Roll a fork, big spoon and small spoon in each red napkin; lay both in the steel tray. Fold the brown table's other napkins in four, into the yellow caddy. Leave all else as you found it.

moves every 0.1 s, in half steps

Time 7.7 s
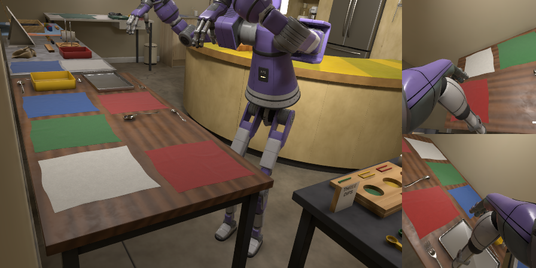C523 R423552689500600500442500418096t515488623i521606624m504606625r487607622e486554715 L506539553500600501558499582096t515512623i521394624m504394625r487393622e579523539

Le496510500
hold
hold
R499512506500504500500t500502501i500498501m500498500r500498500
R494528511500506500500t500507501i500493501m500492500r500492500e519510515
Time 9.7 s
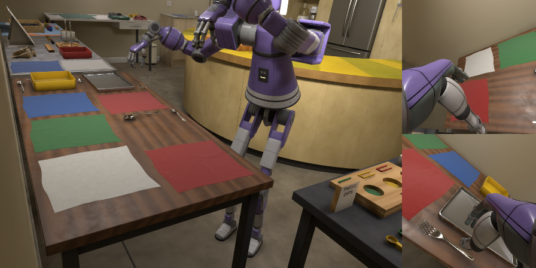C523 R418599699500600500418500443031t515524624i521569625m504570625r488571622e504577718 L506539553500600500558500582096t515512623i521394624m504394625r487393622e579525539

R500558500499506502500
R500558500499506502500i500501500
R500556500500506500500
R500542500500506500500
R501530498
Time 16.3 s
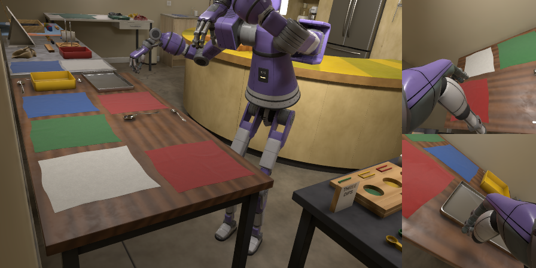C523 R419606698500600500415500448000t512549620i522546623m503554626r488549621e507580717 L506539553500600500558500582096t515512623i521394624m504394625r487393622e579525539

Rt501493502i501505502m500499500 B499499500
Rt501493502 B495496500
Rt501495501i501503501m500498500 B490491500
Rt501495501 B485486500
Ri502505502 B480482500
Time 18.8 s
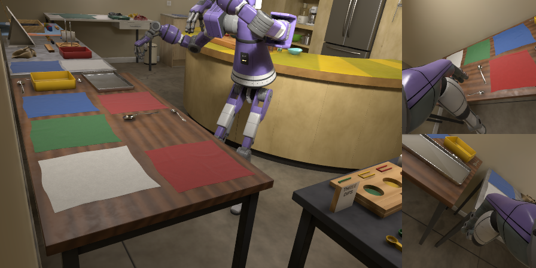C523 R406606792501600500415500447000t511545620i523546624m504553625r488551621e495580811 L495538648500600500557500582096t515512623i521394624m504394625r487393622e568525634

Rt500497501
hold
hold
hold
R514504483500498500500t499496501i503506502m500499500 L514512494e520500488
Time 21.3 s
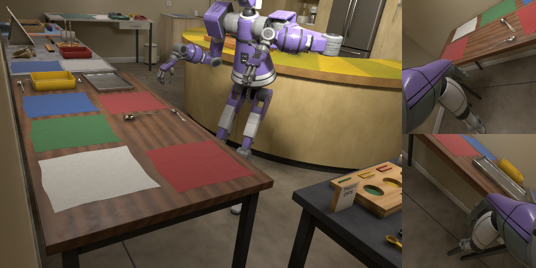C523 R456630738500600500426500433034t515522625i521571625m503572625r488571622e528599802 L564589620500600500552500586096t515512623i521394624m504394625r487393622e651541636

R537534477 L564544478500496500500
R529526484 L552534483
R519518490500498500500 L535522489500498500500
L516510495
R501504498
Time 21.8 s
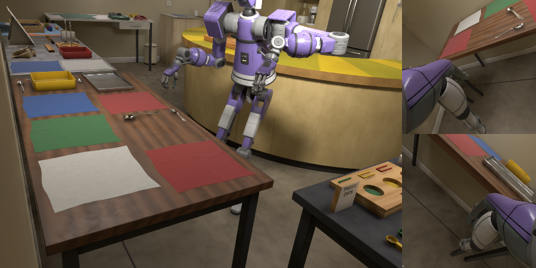C523 R462635735500600500427500432034t515522625i521571625m503572625r488571622e534600800 L574595617500600500550500587096t515512623i521394624m504394625r487393622e662540645

hold
hold
L500500500
R502504501 L500504500
R502512501e499508502 L500512500e499512497
R502520501501500498500e497514505 L500520500503500499500e499524497
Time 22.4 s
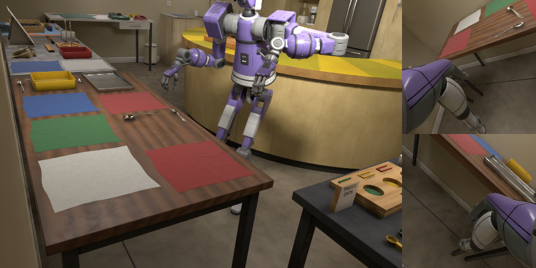C523 R462638735500600501427501432034t515522625i521571625m503572625r488571622e534601800 L574598617500600500550500587096t515512623i521394624m504394625r487393622e662540645

R499522502e494516508 L500524500e499530497
R499526502e494518511 L500530500e499532497
R502536501e494526511 L500536500e499538497
R502542501e495532509 L500542500e501546498
R500546500e496534507 L500546500e501548498
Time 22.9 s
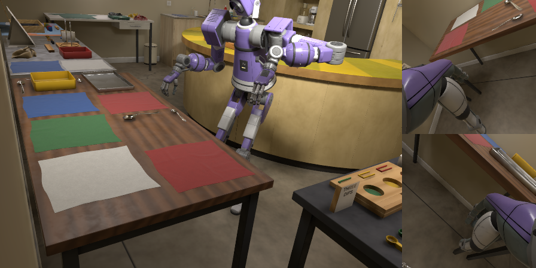C523 R462647736501600501427501432034t515522625i521571625m503572625r488571622e533607802 L574608617500600501550499587096t515512623i521394624m504394625r487393622e662551644

R498548499e497532505 L502552501e499546497
R500552500e497532505 L502562501504500497500e497546496
R500550500e497534505 L503566504505500496500e495548493
R501544498e495534504 L501560503504500497500e497546494
R499540497e496534503 L503556504504500497500e497544496
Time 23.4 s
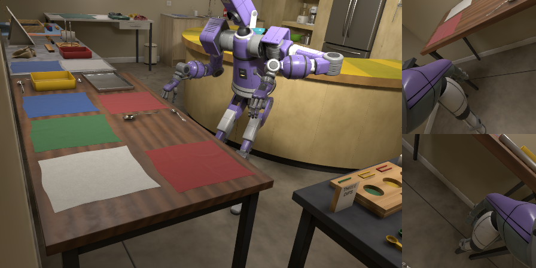C523 R462660736501600501427501432034t515522625i521571625m503572625r488571622e532617804 L575624618503600504550495587096t515512623i521394624m504394625r487393622e661563643

R500540500e498532504 L503554504504500497500e497542496
R500542500e498532504 L503554504505500496500e496544495
R500542500e498532504 L502552501504500497500e496542495
R500544500e499534502 L503556504504500497500e496544495
R500544500e499534502 L501556503504500497500e496544495
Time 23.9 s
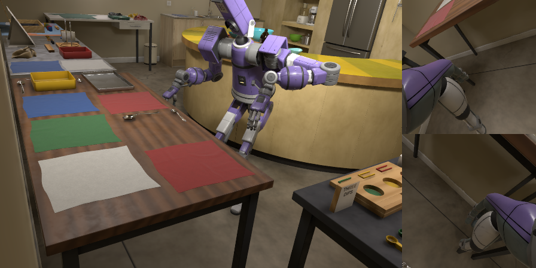C523 R462671736501600501427501432034t515522625i521571625m503572625r488571622e531625805 L576637619505600507550491586096t515512623i521394624m504394625r487393622e661575641

R500542500e497532501 L501552503504500497500e496542495
R500540500e497530501 L502546501504500497500e497540496
R500540500e499532502 L504548502504500497500e497540496
R500542500e497532501 L502552501504500497500e497542494
R498546499e497532501 L499556502504500497500e495544493
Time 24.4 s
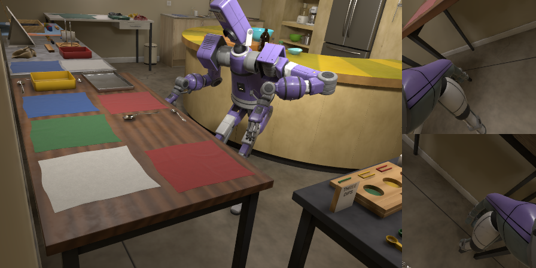C523 R462683735501600500427501432034t515522625i521571625m503572625r488571622e531634805 L576653620508599511549487586096t515512623i521394624m504394625r487393622e660586640

R500542500e497530501 L501550503504500497500e495542493
R500542500e500532500 L502552501504500497500e497542494
R500540500e500532500 L500550500504500497500e497542494
R500544500e498532499 L500556500504500497500e495544493
R500544500e497532501 L500554500504500497500e495544493
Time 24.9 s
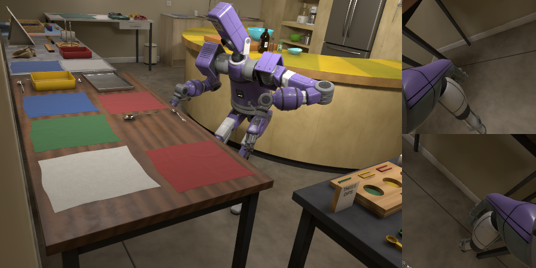C523 R462695735501600501427501432034t515522625i521571625m503572625r488571622e531643805 L576667620510598515549482585096t515512623i521394624m504394625r487393622e658598638

R500544500e497532501 L500556500504500497500e495546493
R498544499e498534499 L499558502504500497500e493548492
R498542499e498532499 L500556500504500497500e493546492
R500542500e498530499 L500556500504500497500e493546492
R500540500e500530500 L500554500504500497500e493546492
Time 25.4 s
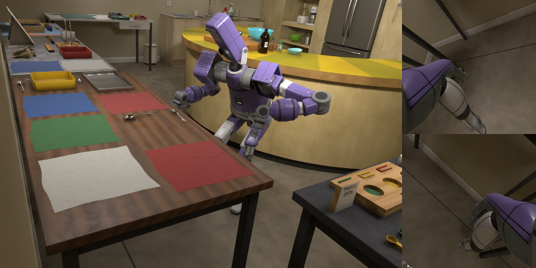C523 R462707735501600501427501432034t515522625i521571625m503572625r488571622e530652805 L576683620513598518548478585096t515512623i521394624m504394625r487393622e657611636

R500540500e498530499 L498554499504500497500e494546490
R500540500e497528501 L500554500504500497500e494546490
R500542500e498530499 L500560500504500497500e492548489
R500540500e498530499 L500558500504500497500e494548490
R500544500e498530499 L499560497504500497500e492552489
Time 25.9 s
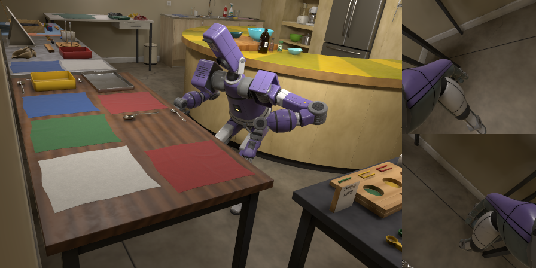C523 R462718735501600501427501432034t515522625i521571625m503572625r488572622e530660805 L576698620515596522548474584096t515512623i521394624m504394625r487393622e655624633

R500544500e498530499 L499560497504500497500e492552489
R500542500e498528499 L498560499504500497500e492552489
R500540500e498528499 L498556499504500497500e492548489
R500542500e498528499 L498556499504500497500e492548489
R498540499e498526499 L499552497504500497500e494546490
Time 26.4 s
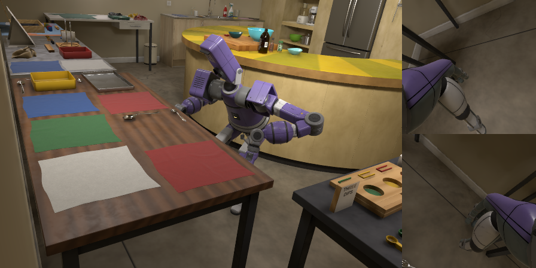C523 R462729735501600500427501432034t515522625i521571625m503572625r488571622e529668805 L576714620517595525547470583096t515512623i521394624m504394625r487393622e653637630

R498532499e497520501 L501544498504500497500e495540493
R500528500e497516501 L500536500e497534494
R500522500e499512502 L498528499e497528494
R500516500e499506502 L499518497e497520494
Re498502504 L501508498501500498500
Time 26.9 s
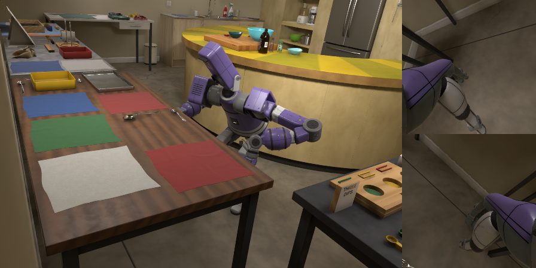C523 R461735735500600500427501432034t515522625i521571625m503572625r488571622e528672805 L576721620518595526547468582096t515512623i521394624m504394625r487393622e652646629

R500504500499500502500 L500504500
hold
hold
hold
R500504500e496498503 L500506500
R500518500e488500505 L500518500e500516500
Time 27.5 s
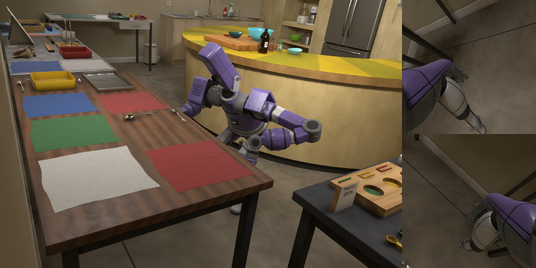C523 R461735735500600500427500432034t515522625i521571625m503572625r488572622e528672805 L576721620519595527547467582096t515512623i521394624m504394625r487393622e651647628

R500534500501500498500e484508505 L492524489498500504500e500536500
R501544498e486518501 L491536488e500554500
R501546498e489522499 L501550498503500499500e500554500
R500542500e491520500 L505544503504500497500e499540497
R499536502e493514501 L502528501e498526495
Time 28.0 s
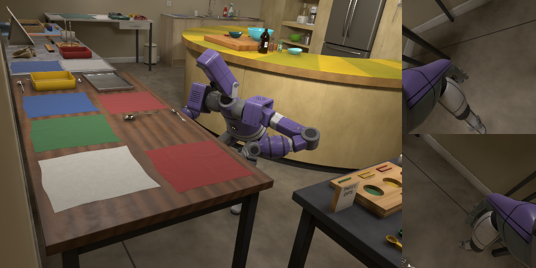C523 R461746735500600500427500432034t515522625i521571625m503572625r488572622e525676806 L575732619519594528547467582096t515512623i521394624m504394625r487393622e651658628

R501522503e495504502 L500512500e497512496
Re496498503 Le498500499
hold
hold
hold
Rt500498500i499504501m501497499
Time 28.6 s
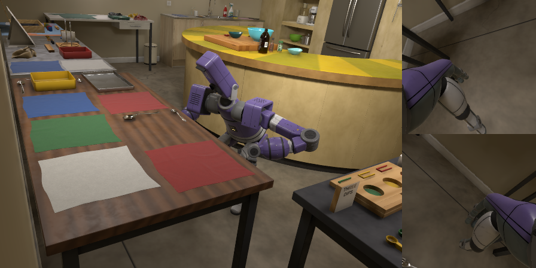C523 R462749735500600500427500432034t515522625i521571625m503572625r488572622e524676806 L575733619519594528547467582096t515512623i521394624m504394625r487393622e651659628

Rt500489501i498514502m501485490r500493497
Rt500477501i496524501m501476474r501474479
Rt500472499i495524499m502476458r502468458
Rt501477497i496520496m501488466r502480457
Rm501499480r501495469
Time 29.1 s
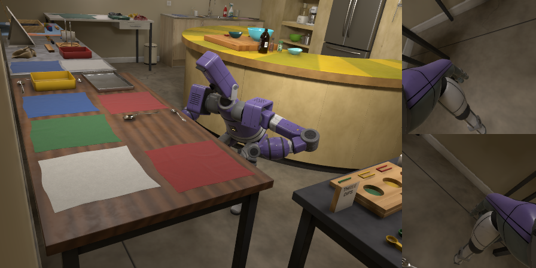C523 R462749735500600500427500432063t515493625i516600625m506543584r490539582e524676806 L575733619519594528547467582096t515512623i521394624m504394625r487393622e651659628

Rm501499493r500500488
Rm500499495r501500494
Rm500499497r500500496
Rr500501497
hold
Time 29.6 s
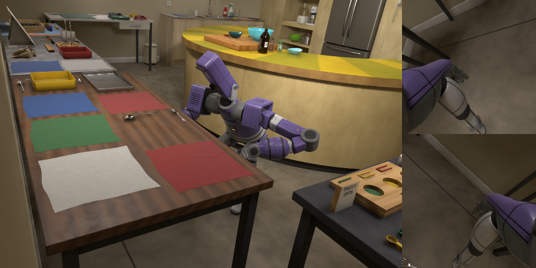C523 R462749735500600500427500432071t515488623i515606623m506543575r490540566e524676806 L575733619519594528547467582096t515512623i521394624m504394625r487393622e651659628

Rt500504501i500496501
R504510500t500512501i500486502
R509522500t500515501i500482496
R514536503t500514496i500485492
R519546503t499512490i500488485
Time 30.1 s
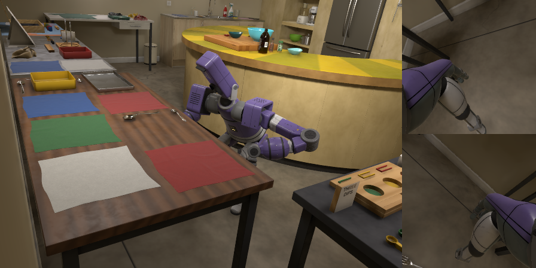C523 R464755736500600500427501432043t516506622i515585618m506543575r490540566e526678805 L575733619519594528547467582096t515512623i521394624m504394625r487393622e651659628

R522552505t500512483i501489487
R520552504499500502500t500509486i501489492
R520554504t501511492i501490498
R519554503t501510498i501495500
R517552502t502511500i501495500
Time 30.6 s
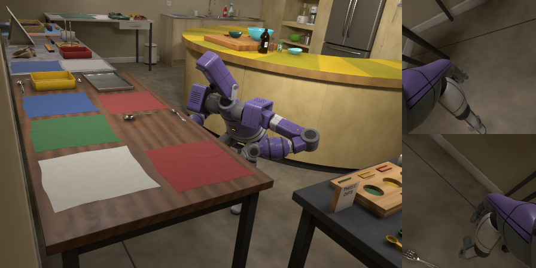C523 R469770737500600500427500432019t517523607i517570608m506543575r490540566e531685801 L575733619519594528547467582096t515512623i521394624m504394625r487393622e651659628

R517552502t500501500i500497499m500500499
R516552504t499494500i500499500
R516552504t500498499i500498500
R514554503t500503499
R512552502m500500501
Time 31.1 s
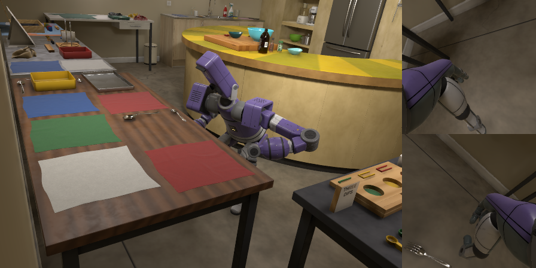C523 R473784737500600500427500432015t517525606i517566608m506543574r490540566e533691797 L575733619519594528547467582096t515512623i521394624m504394625r487393622e651659628

R512552502t500505500
R512554502t501504499i501495498m500500499r500500499
R512554502t500499500i500499500m500500499
R510554503t500499500i500499500m500501500r500499500
R508554502t500500501i500502501m500500501r500500501
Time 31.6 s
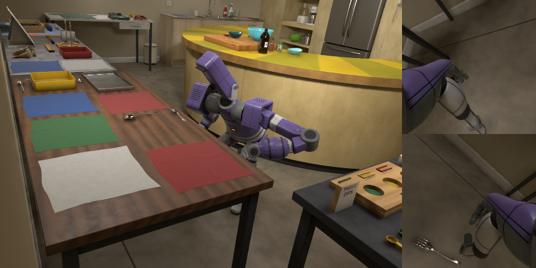C523 R477799738500600500427500432012t517527606i518565608m506544574r490540566e532698792 L575733619519594528547467582096t515512623i521394624m504394625r487393622e651659628

R506552501i500501500m500500501
R507554499
R506554501
R506554501
R504554500
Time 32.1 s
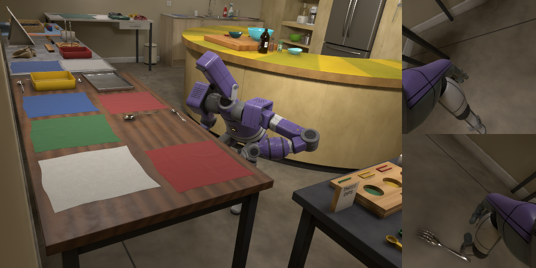C523 R478814738500600500427500432011t517528607i518565608m506543574r490540566e528706787 L575733619519594528547467582096t515512623i521394624m504394625r487393622e651659628

R504556500
R504556500
R503556499
R503556499
R502544501
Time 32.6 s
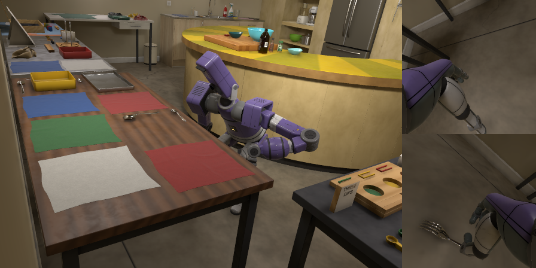C523 R479829738500600500427499432011t517528607i518565608m506543574r490540566e521714778 L575733619519594528547467582096t515512623i521394624m504394625r487393622e651659628

R500530500
R500516500
hold
hold
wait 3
R501500498
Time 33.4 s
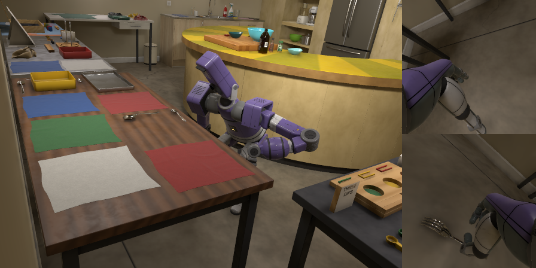C523 R479832738500600500427500432011t517528607i518565608m506543574r490540566e519716775 L575733619519594528547467582096t515512623i521394624m504394625r487393622e651659628

hold
hold
hold
R500504500
R499508502
R499512502
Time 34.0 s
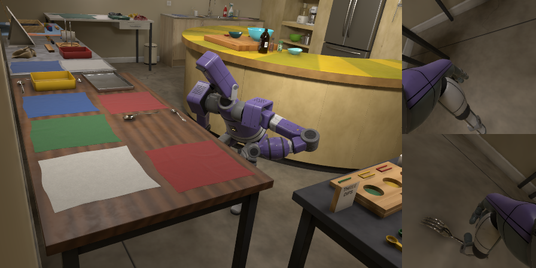C523 R479833738500600500427500432011t517528607i518565608m506543574r490540566e518717775 L575733619519594528547467582096t515512623i521394624m504394625r487393622e651659628

R499512502
R499512502
R500510500
R500510500
R499512502
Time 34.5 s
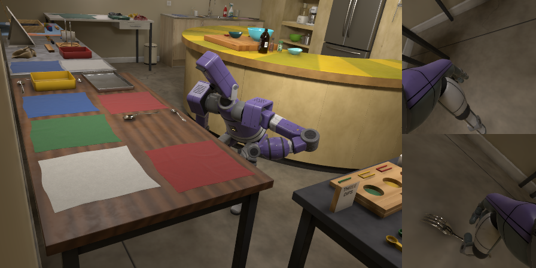C523 R479836739500600500427500432011t517528607i518565608m506543574r490540566e516719772 L575733619519594528547467582096t515512623i521394624m504394625r487393622e651659628

R499512502
R500512500
R500512500
R500510500
R499510502
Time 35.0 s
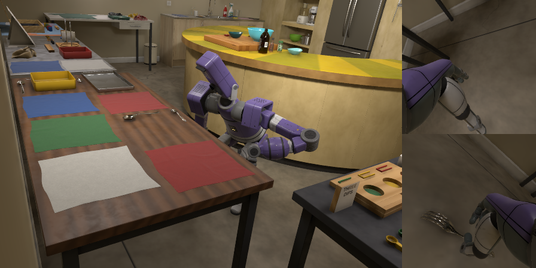C523 R479839739500600500427500432011t517528607i518565608m506543574r490540566e514721769 L575733619519594528547467582096t515512623i521394624m504394625r487393622e651659628

R500512500
R500512500
R500512500
R500512500
R500512500
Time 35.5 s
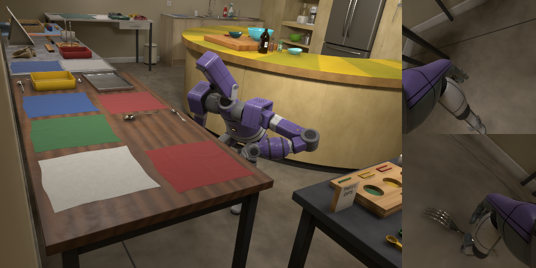C523 R479842739500600500427500432011t517528607i518565608m506543574r490540566e511723764 L575733619519594528547467582096t515512623i521394624m504394625r487393622e651659628

R500510500
R500510500
R501512498
R500510500
R500508500
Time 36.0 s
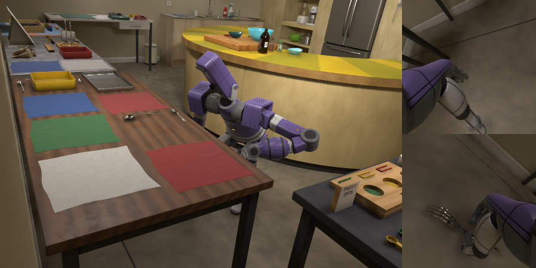C523 R479845739500600500427500432011t517528607i518565608m506543574r490540566e508725758 L575733619519594528547467582096t515512623i521394624m504394625r487393622e651659628

R500508500
R500508500
R500508500
R500506500
Re483508455
